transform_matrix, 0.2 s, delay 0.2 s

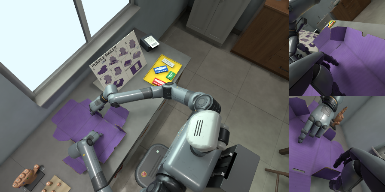R 646 10 61, 20 6 -98, 38 91 13, 20, tips 17 21 124, 26 72 125, 6 44 75, -13 40 67. L 535 160 17, 11 -3 -99, -1 100 -4, 64, tips 17 10 122, 28 -97 126, 6 -44 75, -13 -40 67. Camera 189 248 1232, 19 -40 -90, -83 -55 6
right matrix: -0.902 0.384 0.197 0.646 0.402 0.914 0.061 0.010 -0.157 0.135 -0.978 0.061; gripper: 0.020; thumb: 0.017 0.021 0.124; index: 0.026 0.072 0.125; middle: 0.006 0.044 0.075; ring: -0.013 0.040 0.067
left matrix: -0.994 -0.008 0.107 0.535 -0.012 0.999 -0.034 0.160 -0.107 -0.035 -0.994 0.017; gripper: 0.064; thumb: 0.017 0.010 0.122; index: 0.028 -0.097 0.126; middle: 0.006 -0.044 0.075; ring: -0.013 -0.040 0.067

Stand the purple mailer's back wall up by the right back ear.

right matrix: -0.902 0.384 0.195 0.649 0.402 0.914 0.061 0.010 -0.155 0.133 -0.979 0.059; gripper: 0.013; thumb: 0.017 0.027 0.124; index: 0.026 0.067 0.125; middle: 0.006 0.043 0.075
left matrix: -0.995 -0.006 0.101 0.533 -0.008 1.000 -0.021 0.163 -0.101 -0.022 -0.995 0.000; gripper: 0.049; thumb: 0.018 0.007 0.122; index: 0.027 -0.089 0.127
